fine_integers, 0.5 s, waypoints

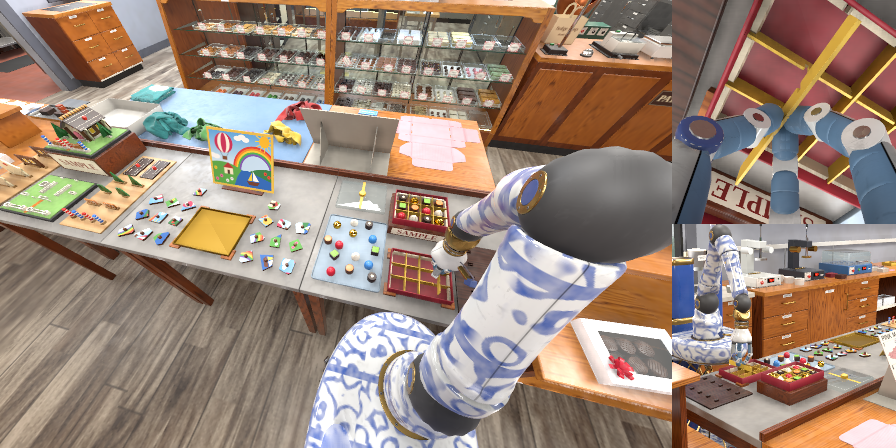R 393 -75 61, 6 -9 -99, 0 100 -9, 0, tips 0 -9 146, 6 5 145, -6 5 146. Base. Camera 12 169 714, 59 14 -80, 23 -97 0
39297,-7474,6055,-103,30814,-1392,46,0,-896,14636,607,491,14544,-636,471,14593,0,0,0

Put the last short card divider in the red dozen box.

39036,-7225,5834,-103,30814,-1393,0,0,-14,14171,-210,-173,13974,177,-218,14072,20,-6,5
